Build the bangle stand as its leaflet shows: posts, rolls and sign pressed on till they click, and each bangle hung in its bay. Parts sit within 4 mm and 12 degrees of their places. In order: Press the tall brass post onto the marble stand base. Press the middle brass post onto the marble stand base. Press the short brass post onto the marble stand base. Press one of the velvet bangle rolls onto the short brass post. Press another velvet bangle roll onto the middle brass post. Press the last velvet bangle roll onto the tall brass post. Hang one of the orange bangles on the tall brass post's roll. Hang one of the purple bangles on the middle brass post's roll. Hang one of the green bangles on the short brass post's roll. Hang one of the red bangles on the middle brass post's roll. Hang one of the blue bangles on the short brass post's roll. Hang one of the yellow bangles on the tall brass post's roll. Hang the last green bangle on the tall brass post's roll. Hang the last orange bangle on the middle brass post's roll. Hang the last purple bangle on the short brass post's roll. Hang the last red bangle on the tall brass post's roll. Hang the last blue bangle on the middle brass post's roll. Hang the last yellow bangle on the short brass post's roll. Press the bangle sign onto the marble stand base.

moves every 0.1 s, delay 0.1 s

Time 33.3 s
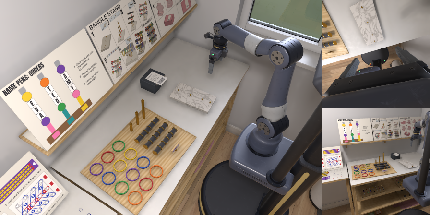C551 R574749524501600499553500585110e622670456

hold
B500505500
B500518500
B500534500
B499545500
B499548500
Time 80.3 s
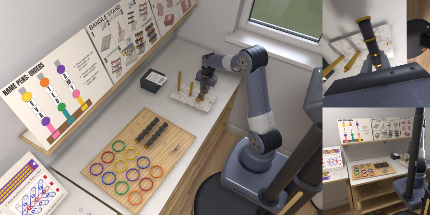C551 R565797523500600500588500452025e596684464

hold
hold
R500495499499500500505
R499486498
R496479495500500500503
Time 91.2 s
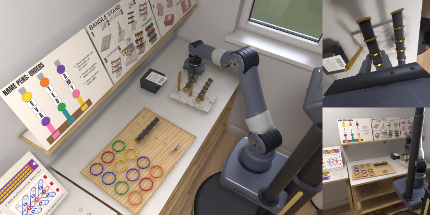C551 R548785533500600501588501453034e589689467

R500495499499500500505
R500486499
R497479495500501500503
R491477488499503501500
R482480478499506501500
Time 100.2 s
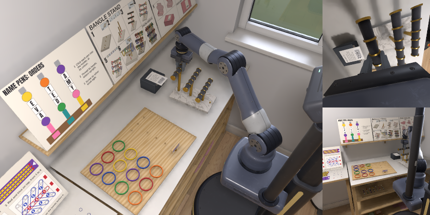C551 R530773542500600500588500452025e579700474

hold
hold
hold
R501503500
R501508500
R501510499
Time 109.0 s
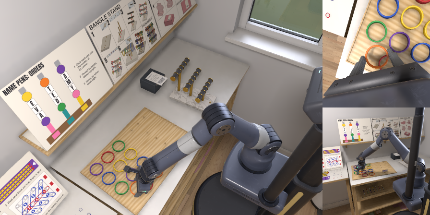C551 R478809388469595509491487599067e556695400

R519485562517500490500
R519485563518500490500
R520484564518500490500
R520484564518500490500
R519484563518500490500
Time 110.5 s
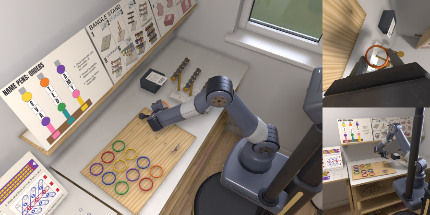C551 R506783485512552584464423553067e559691426

R518481560517500491500
R517483556516500491500
R515485548514499492500
R511490534510499495500
R509494523506500498500
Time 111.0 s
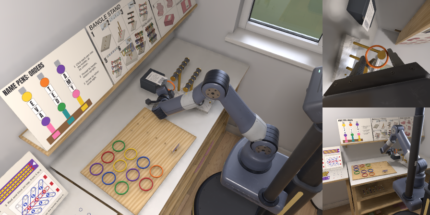C551 R514774514517525595451418530067e557695439

R506497511
R503499504
hold
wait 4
R502500499
hold
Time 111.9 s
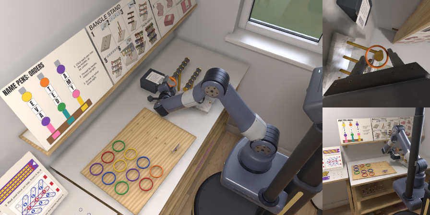C551 R516773518518522596450418528067e558696442

hold
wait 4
R505499508
R510499516
R514499524
R516499528
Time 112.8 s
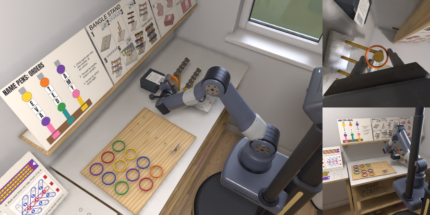C551 R519773523518522596450418528067e559696444

R517500529
R515501526
R510504517
R505507507500500500510
R502505501
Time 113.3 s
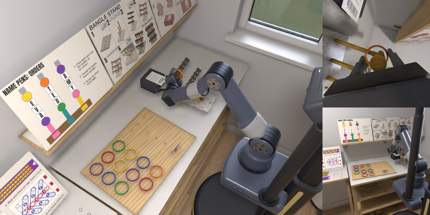C551 R525775535518522596450418528067e562696451

hold
R501500500
hold
R501499500
hold
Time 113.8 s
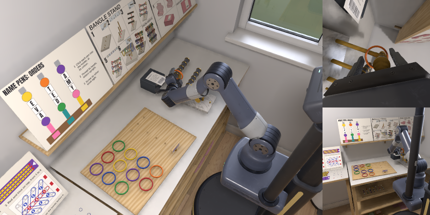C551 R525776536518522596450418528077e561697452

hold
hold
R499498491
R495496480499500500500
R485496468497499501500
R475499460494499502500
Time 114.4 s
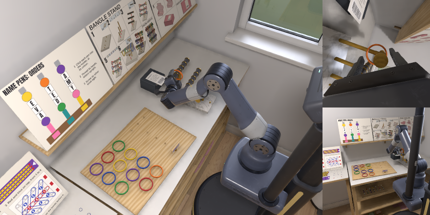C551 R523775530517523596450418529077e561696450

R465503454490499504500
R460506452487499507503
R458509451485499508500
R457512451484499509500
R456514451483499510500
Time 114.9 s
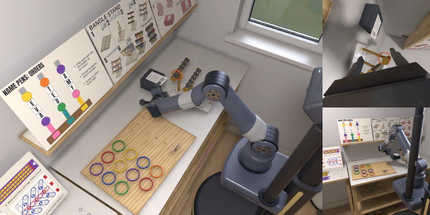C551 R503778504512544589458421545080e557695437

R457515451482499511500
R457516451482500512500
R457517451481500512500
R457518451480500513500
R456519451480500515500
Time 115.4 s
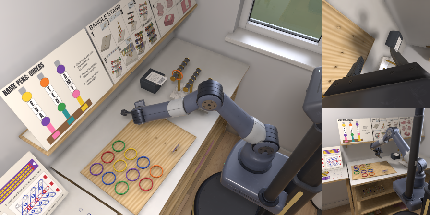C551 R479787477500573569473434570080e551699428

R456519452480501515500
R457519451479501514500
R457518450480500514500
R458516450481499514500
R457515449480499514500
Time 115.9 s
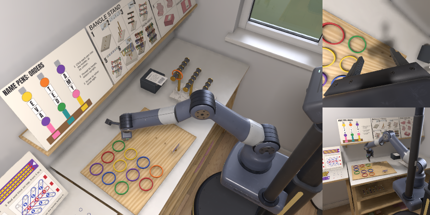C551 R455798449479590539489459590080e544707423

R458514449481499513500
R458513448482499513500
R460511448483499512500
R463509451484498511500
R468508457486498510500
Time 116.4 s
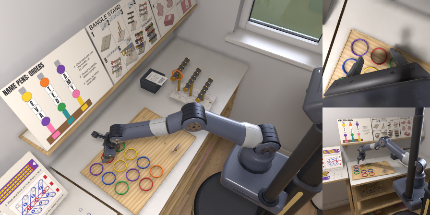C551 R432805421458591508493488599080e537720418

R478510471490498507500
R489512485495499504500
R496508495
hold
hold
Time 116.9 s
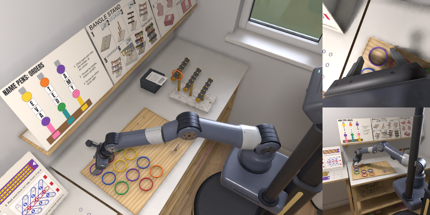C551 R423810409451587496492500600080e532730415

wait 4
R501499501
hold
R502499501
hold
hold
hold
R500506500
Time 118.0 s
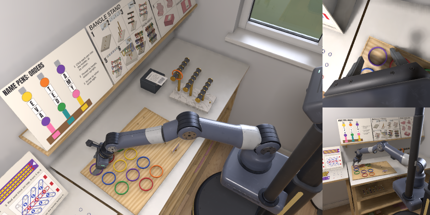C551 R423810409451587496492500600080e532730415

R499515500
R500519500
R501515500
R501509500
hold
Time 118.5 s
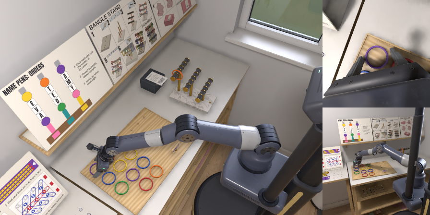C551 R423818409451587496492500600080e531735415

hold
R501498500500500501481
hold
hold
R502499500
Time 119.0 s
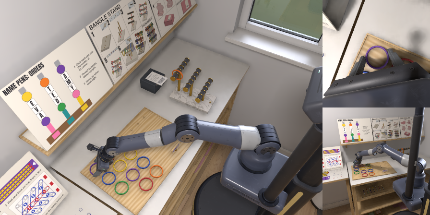C551 R423818409450587496492500600067e531735415

hold
hold
R501499500500500500490
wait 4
R502491501
R505482504501499499500
R516480513504498496500
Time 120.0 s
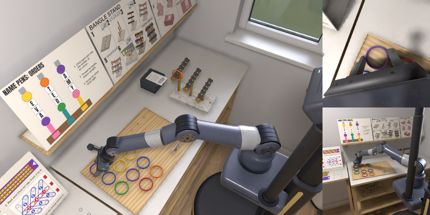C551 R423817409450587496492500600067e531734415

R527484523507498492500
R538487533511496489500
R546489539513495487500
R550489542514495486500
R550490543515495485500
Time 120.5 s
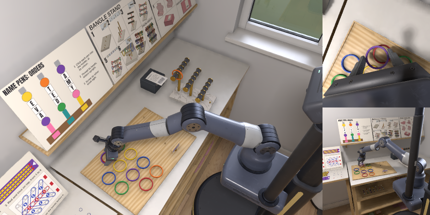C551 R438809423463593507484486598067e537719419

R550490543515495485500
R550489543515495486500
R550489543515495486500
R550489543515495485500
R549488543515495485500
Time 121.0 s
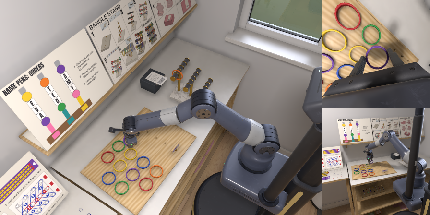C551 R465804446486594530468467589067e546705423

R549487543514495486500
R549487543514495486500
R549487543515495486500
R549487544516495485500
R549487544515495485500
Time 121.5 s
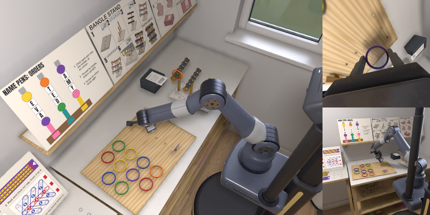C551 R491797469506584554450456574067e554696428

R549487543515495486500
R548486542515495486500
R548486543515495486500
R547485542515495486500
R543487538514496487500
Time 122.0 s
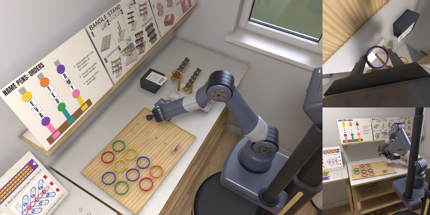C551 R517790492519563575431454556067e561690433

R537489533512496489500
R527492526508497493500
R517495518504499496500
R508498509
R503500503
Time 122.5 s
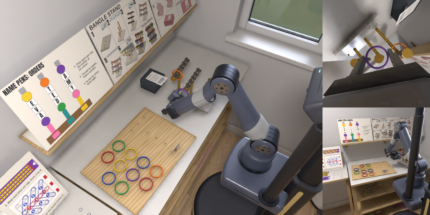C551 R533785508523546586421458544067e565689439

hold
hold
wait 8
R505500507
R509500516
R514500523
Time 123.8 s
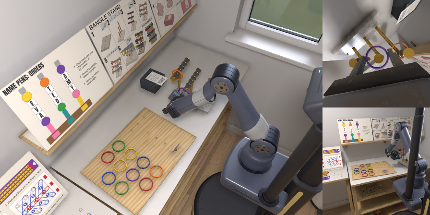C551 R534785509523545586420458544067e566689441

R516499527
R516500528
R515501526
R510504517
R505507507501500500510
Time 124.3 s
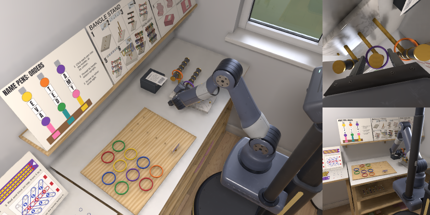C551 R542786523523546586420458544067e569689448

R502505501
R501501500
hold
hold
hold
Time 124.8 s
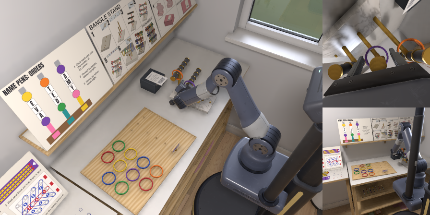C551 R543788525523545586420458543077e569690450

hold
R498496491499500501500
R494493481
R486495467496501504500
R479500456492503507500
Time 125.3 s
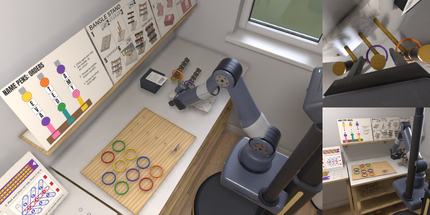C551 R541787521523546586421458544077e569689447

R472505448489504509500
R467509445487505510500
R466511444486505511500
R465511443485505512503
R465511444485505512500
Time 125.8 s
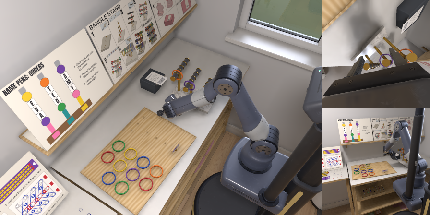C551 R526790494520565573432455558077e567686435

R464511442485505512500
R465511443485505512500
R464511442485505512500
R464510443485505512500
R464510442485505512500
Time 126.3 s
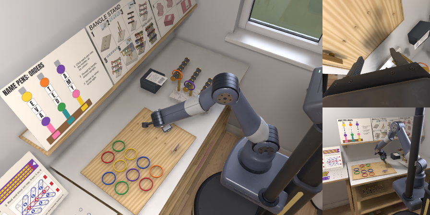C551 R507796463509585552448460575080e563688425

R464509442485505512500
R463509442485505512500
R464509444486505512500
R464509443485505513500
R464508443485505513500
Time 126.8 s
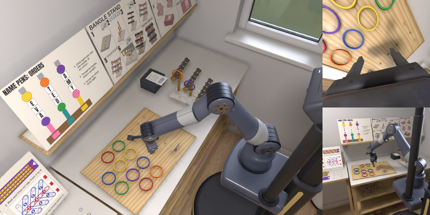C551 R485802428492596526464473589080e556693415

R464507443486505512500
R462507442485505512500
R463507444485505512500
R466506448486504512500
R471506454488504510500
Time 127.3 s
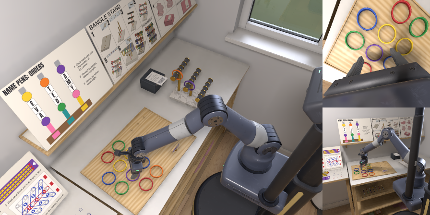C551 R467806400474597504476489597080e551699408

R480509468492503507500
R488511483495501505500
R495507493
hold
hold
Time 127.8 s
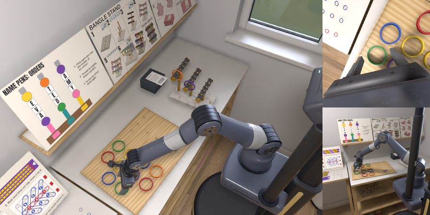C551 R457811385464593493481500598080e546706403

hold
hold
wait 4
R502497498500497500500
R504496495500493500500
R507495490500487500500
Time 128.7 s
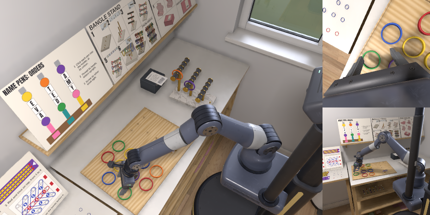C551 R457810384464593492477500597080e546706403

R509495487500483500500
R509495488500484500500
R507496491500487500500
R504502495500492500500
R502508498
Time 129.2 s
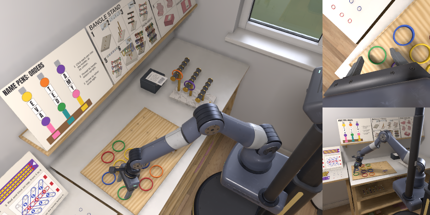C551 R461808379467593483453500588080e548704403

hold
R501502500
hold
hold
hold
R501507501
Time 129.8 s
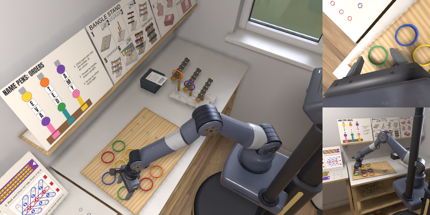C551 R461811378467593482452500588080e547705403

R501515501
R501518501
R501514500
R502509500
hold
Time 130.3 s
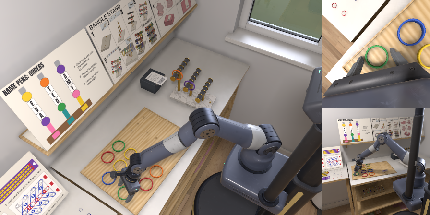C551 R461818378468593483452500588080e544709403

hold
R501500500500500500480
hold
hold
hold
hold
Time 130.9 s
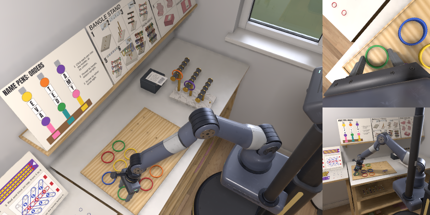C551 R461819378468593482452500588067e544709403

hold
R502491502
R504483505501500499490
R512480515503500495500
R523484527506501491500
R532486539508501487500
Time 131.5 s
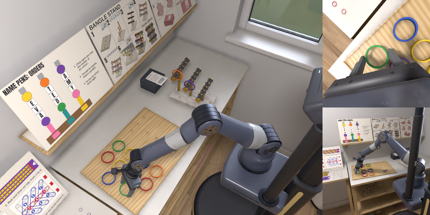C551 R465812383472595485452500588067e547705404

R538489548511501484500
R540490551513501483500
R541491552514501483500
R541491553515500484500
R541491554517499484500
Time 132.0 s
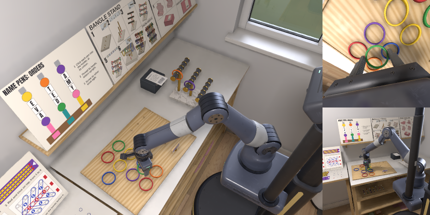C551 R485807409500600507453494588067e552697411

R540492555519498485500
R539493555520496487500
R538494555521495488500
R538495557523493489500
R537495556522492489500
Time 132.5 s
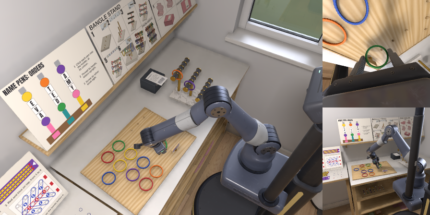C551 R506803438522588542444477579067e555694416

R537494555521492489500
R538494553519493489500
R539494553517494489500
R539493551515495489500
R541493550514495488500
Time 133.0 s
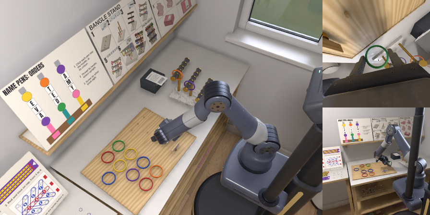C551 R526800467530563572428465560067e556693421

R541493549512495488500
R541493548511496487500
R538494543509497488500
R533495537507497490500
R524496528505498494500
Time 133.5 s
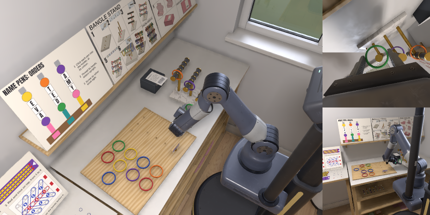C551 R546797492535541584417472548067e557694433

R515498519503499497500
R508499510
hold
hold
R501500500
hold
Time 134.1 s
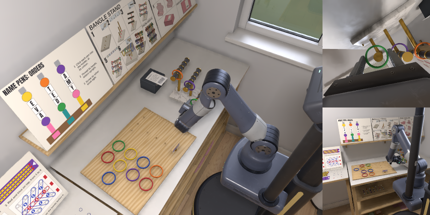C551 R552796499536536586415474546067e558695439

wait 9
R505500507
R509500516
R514500524
R516500528
R517500529
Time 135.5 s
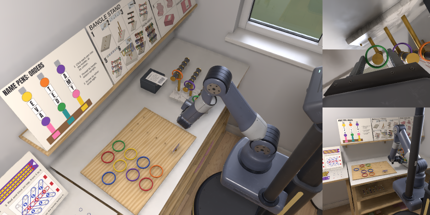C551 R556796506536536586415474546067e560695444

R515501526
R510504517
R504507507500500500510
R501505502
hold
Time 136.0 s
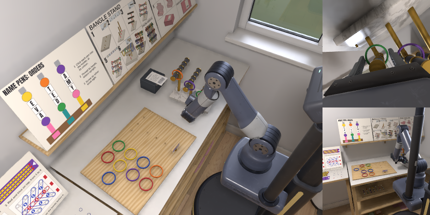C551 R561799516536537586415474546076e563696452

R501500500
hold
hold
hold
hold
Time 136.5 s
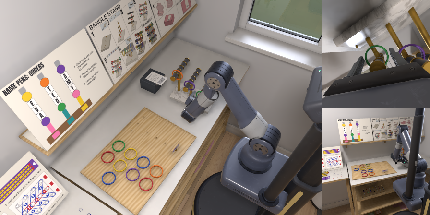C551 R561799516536537586415474546077e562697452

R497497492
R492494482498500500500
R485495470493498501500
R477498460486496503500
R471503452480494504500
R466506447475493504500
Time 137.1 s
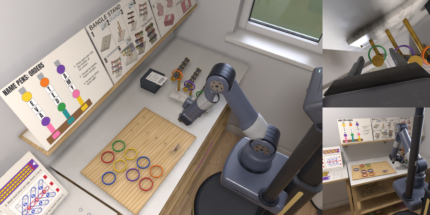C551 R554797504533546583414478546077e564691443

R464507446472492505500
R463506444472492506503
R463505444472492506500
R464505443472492505500
R464504443472492505500
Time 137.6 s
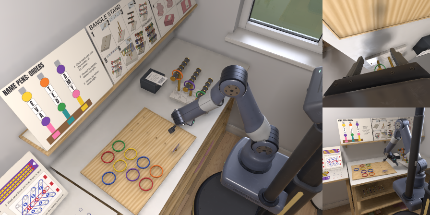C551 R535801474517582554409492541080e571682430

R464504442472491505500
R464503442471492505500
R465503442471492506500
R466503441471492506500
R467503440472492505500
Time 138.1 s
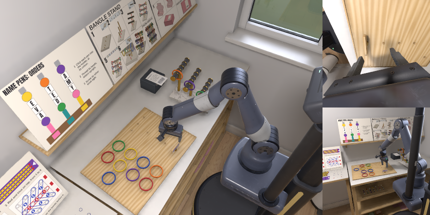C551 R516803443504600508404502529080e570683427

R468503440472492505500
R468504439471492506500
R469504440471492506500
R470503442472492505500
R473503446474493505500
